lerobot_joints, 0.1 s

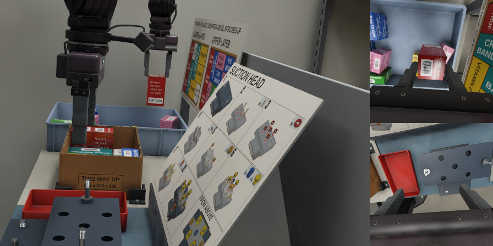R joints 110 73 -118 114 -80 2 129, 408 -347 221, 0 0 -100, 0 -100 0, 110. L joints 104 53 -118 74 -77 12 24, 543 410 224, 0 1 -100, 100 7 0, 54. Torso joints 829. Base. Camera 491 -1118 409, 10 97 -22, 99 -8 9
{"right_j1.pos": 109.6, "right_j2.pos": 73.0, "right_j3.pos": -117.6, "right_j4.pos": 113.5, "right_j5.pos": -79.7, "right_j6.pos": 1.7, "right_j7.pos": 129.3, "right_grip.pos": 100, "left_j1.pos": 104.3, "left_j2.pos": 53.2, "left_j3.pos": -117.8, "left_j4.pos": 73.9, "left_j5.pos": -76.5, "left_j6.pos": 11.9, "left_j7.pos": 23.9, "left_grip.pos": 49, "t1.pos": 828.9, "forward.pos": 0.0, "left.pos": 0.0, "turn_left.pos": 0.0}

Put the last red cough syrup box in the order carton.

{"right_j1.pos": 109.7, "right_j2.pos": 73.0, "right_j3.pos": -117.6, "right_j4.pos": 113.5, "right_j5.pos": -79.7, "right_j6.pos": 1.7, "right_j7.pos": 129.3, "right_grip.pos": 100, "left_j1.pos": 106.4, "left_j2.pos": 52.7, "left_j3.pos": -119.1, "left_j4.pos": 84.6, "left_j5.pos": -75.1, "left_j6.pos": 10.6, "left_j7.pos": 34.7, "left_grip.pos": 43, "t1.pos": 828.6, "forward.pos": 0.0, "left.pos": 0.0, "turn_left.pos": 0.0}
